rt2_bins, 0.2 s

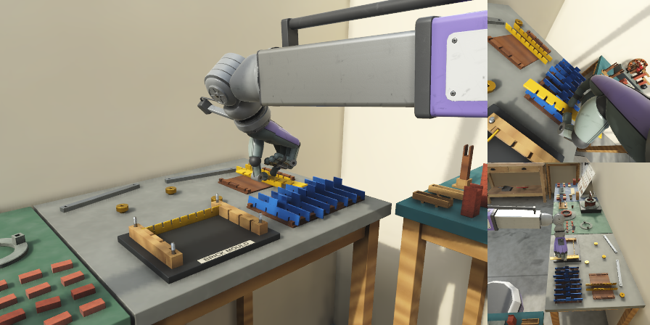R 760 41 82, 0 0 -100, 23 -97 0, 0, tips 17 33 105, 19 61 105, 7 32 73, -8 29 66, -17 31 58. Base. Camera 118 476 337, 83 -49 -27, -51 -86 -1

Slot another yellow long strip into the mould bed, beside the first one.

0 124 139 128 128 127 156 255 128 128 128 128 128 128 128 128 128 128 128 128 128 128 128 128 128 128
